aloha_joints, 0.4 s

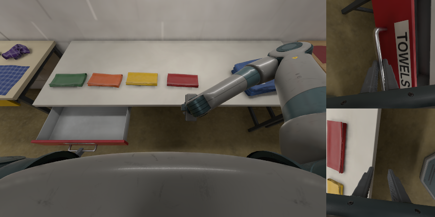R joints 80 30 -121 140 33 -87 31, 442 -134 932, 43 -1 -90, -90 2 -43, 39. L joints 17 71 -120 92 -73 -69 70, 227 563 715, 79 0 -61, 61 0 79, 14. Torso joints 841. Base. Head 0 62. Camera 118 2 1547, 47 0 -88, 0 -100 0
[0.294, 1.244, -2.099, 1.609, -1.268, -1.202, 1.230, 0.11, 1.401, 0.528, -2.118, 2.436, 0.578, -1.520, 0.548, 0.30, 0.841, 0.000, 0.000, 0.000, 0.000, 1.082]

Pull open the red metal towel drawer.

[0.269, 1.243, -2.103, 1.605, -1.274, -1.226, 1.232, 0.00, 1.401, 0.528, -2.118, 2.436, 0.578, -1.521, 0.548, 0.30, 0.841, 0.000, 0.000, 0.000, -0.001, 1.081]
